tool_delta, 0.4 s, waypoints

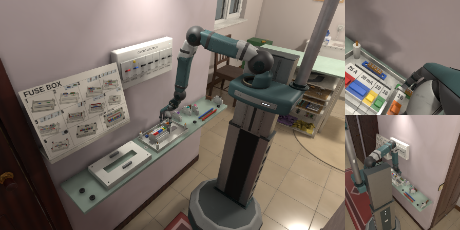R -23 854 1173, 4 96 -28, -72 22 66, 40, tips 15 10 124, 15 84 126, 6 45 63. Base. Camera 936, 1 56 83, 100 -3 0

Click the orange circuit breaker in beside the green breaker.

R505501514501501500485t501525496i502474496m500500500 B500500500
